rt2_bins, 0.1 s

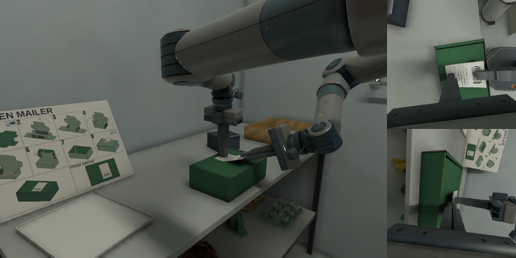R 595 -61 862, 89 16 -42, 41 8 91, 2. L 678 -44 853, 2 -11 -99, -98 -18 0, 0. Base. Camera 55 605 1161, 75 -61 -24, -63 -78 1

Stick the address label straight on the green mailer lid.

0 128 128 128 128 128 128 225 128 128 128 128 128 128 255 128 128 128
